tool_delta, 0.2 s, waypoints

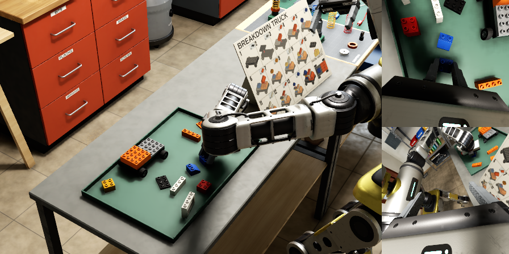R 411 819 1508, -38 48 -79, -71 40 58, 110. L 37 1121 1264, -39 89 -25, -54 0 84, 30. Base. Camera 1989, -1 62 78, 100 1 0

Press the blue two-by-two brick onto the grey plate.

L523512484502500496487 B500500500
